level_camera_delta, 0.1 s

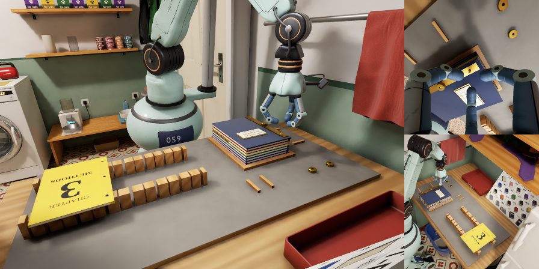R 226 254 639, 0 100 0, -61 0 -79, 30, tips 0 -23 133, 20 12 133, -20 11 133. Base. Camera 363, -2 40 92, 100 4 0

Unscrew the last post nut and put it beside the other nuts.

R485500532500553500499t500500500i500500500m499500500 B500500500
